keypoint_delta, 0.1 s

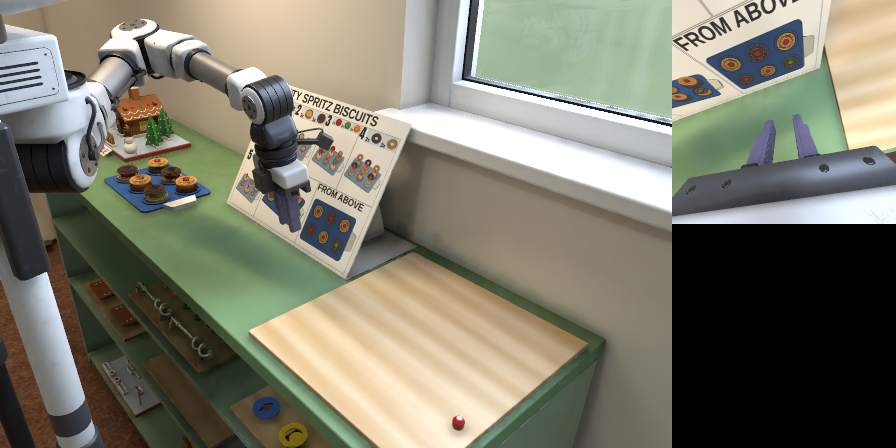R -81 452 876, 11 99 9, 56 1 -83, 26. Camera 560, 0 46 89, 100 0 0

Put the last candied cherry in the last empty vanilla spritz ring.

R532500457499501496495500493
